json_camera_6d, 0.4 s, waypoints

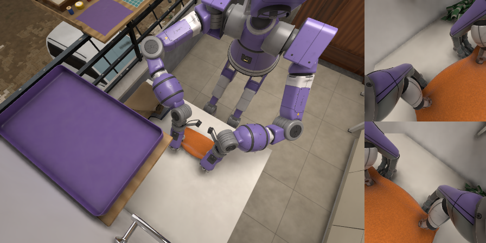R -10 113 956, 15 26 95, -46 87 -17, 19, tips 14 27 126, 21 61 126, 4 61 126, -13 61 122. L 121 192 920, 10 23 97, 63 -77 12, 18, tips 14 -28 125, 21 -60 125, 4 -61 125, -13 -61 122. Base. Camera 1739, -1 -40 -92
{"right": {"position": [-0.010, 0.113, 0.956], "rotation": [0.876, 0.415, -0.247, -0.460, 0.872, -0.166], "gripper": 0.019, "thumb": [0.014, 0.027, 0.126], "index": [0.021, 0.061, 0.126], "middle": [0.004, 0.061, 0.126], "ring": [-0.013, 0.061, 0.122]}, "left": {"position": [0.121, 0.192, 0.920], "rotation": [-0.771, -0.598, 0.220, 0.629, -0.768, 0.118], "gripper": 0.018, "thumb": [0.014, -0.028, 0.125], "index": [0.021, -0.060, 0.125], "middle": [0.004, -0.061, 0.125], "ring": [-0.013, -0.061, 0.122]}, "base": [0.000, 0.000, 0.000]}

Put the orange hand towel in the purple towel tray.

{"right": {"position": [-0.008, 0.111, 0.960], "rotation": [0.874, 0.415, -0.252, -0.456, 0.879, -0.136], "gripper": 0.000, "thumb": [0.015, 0.029, 0.124], "index": [0.021, 0.050, 0.126], "middle": [0.004, 0.051, 0.126], "ring": [-0.013, 0.053, 0.122]}, "left": {"position": [0.122, 0.189, 0.923], "rotation": [-0.772, -0.597, 0.220, 0.624, -0.777, 0.081], "gripper": 0.000, "thumb": [0.015, -0.032, 0.124], "index": [0.021, -0.049, 0.125], "middle": [0.004, -0.052, 0.126], "ring": [-0.013, -0.053, 0.122]}, "base": [0.000, 0.000, 0.000]}
